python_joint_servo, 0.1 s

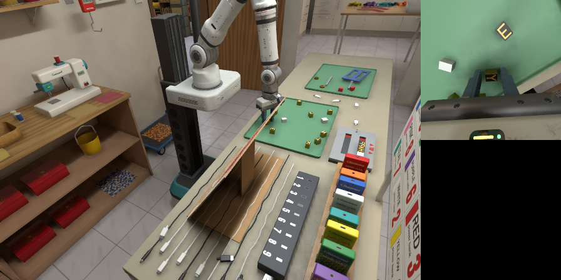R joints 6 35 136 0 10 28, 417 -35 29, 0 0 -100, -55 -84 0, 34. Torso joints 573. Base. Camera 737 -964 642, -47 65 -59, 84 53 -9
arm.servo_j([0.097, 0.603, 2.369, -0.004, 0.166, 0.485])
arm.gripper.move(0.034)
torso.move(0.573)
base.move(0.000, 0.000, 0.000)

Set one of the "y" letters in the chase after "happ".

arm.servo_j([0.097, 0.612, 2.369, -0.004, 0.155, 0.485])
